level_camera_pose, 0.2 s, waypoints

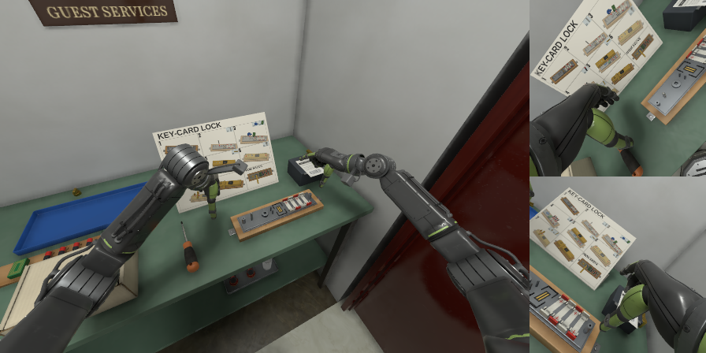R 165 452 545, -37 87 32, -55 -49 68, 72, tips 15 -12 123, 15 105 124, 6 44 75, -10 40 66, -21 39 60. L -147 442 390, 1 99 -10, 13 -10 -99, 80, tips 15 1 125, 21 -94 125, 4 -94 125, -12 -95 122, -28 -96 107. Base. Head -6 41. Camera 1453, 0 66 75, 100 0 0
R541613386463587532445451568072t500500500i500500500m500500500r500500500l500500500 L463611348501599490513490401080t500500500i500500500m500500500r500500500l500500500 B500500500 E500500

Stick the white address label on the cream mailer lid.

R546614388459581543452441565051t500513502i500482502r500500499 Li500500499
